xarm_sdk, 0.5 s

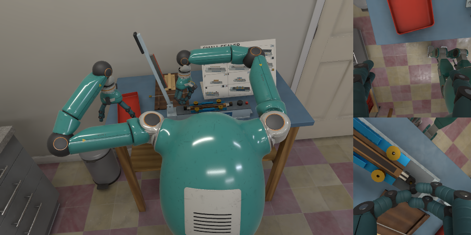R 373 124 110, -6 6 -100, -75 66 8, 0, tips 0 -10 131, 12 13 133, -12 1 128. L 183 404 174, 0 0 -100, 0 -100 0, 126, tips 0 75 145, 12 -74 147, -12 -74 147. Base. Camera -554 28 826, 74 11 -66, 8 -99 -8
right.set_servo_cartesian([372.6, 124.1, 109.7, 175.2, 0.1, -131.4])
right.set_gripper_position(0)
right.move_thumb(0.0, -9.9, 130.8)
right.move_index(11.5, 13.4, 132.7)
right.move_middle(-11.5, 0.7, 128.5)
left.set_servo_cartesian([183.2, 404.0, 173.6, 180.0, 0.0, 0.0])
left.set_gripper_position(850)
left.move_thumb(0.0, 75.1, 145.5)
left.move_index(11.5, -74.0, 146.6)
left.move_middle(-11.5, -74.0, 146.6)
base.move(0.0, 0.0, 0.0)

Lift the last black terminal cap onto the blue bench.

right.set_servo_cartesian([466.2, 93.2, 65.8, 176.0, 0.6, -101.2])
right.move_thumb(0.0, -5.9, 128.8)
right.move_index(11.5, 4.4, 127.7)
right.move_middle(-11.5, 1.7, 129.5)
base.move(0.0, 0.2, 0.0)
